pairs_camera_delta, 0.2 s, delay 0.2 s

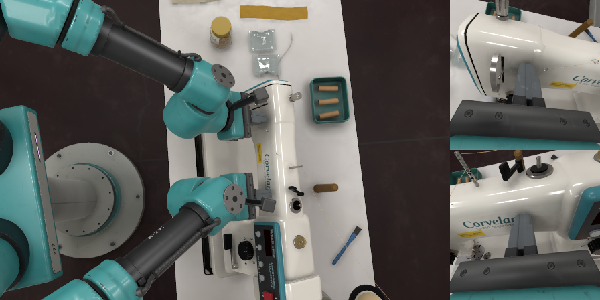R 81 99 833, 74 3 68, 8 99 -12, 0. L 72 -68 843, 74 2 67, 8 99 -12, 0. Camera 1834, 1 -12 -99

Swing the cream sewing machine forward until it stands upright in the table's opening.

R: position x=+9 y=+1 z=+4 rotation rx=+0.0 ry=-0.2 rz=-0.2 grip=+1 | L: position x=+7 y=-1 z=+5 rotation rx=+0.0 ry=+0.1 rz=+0.1
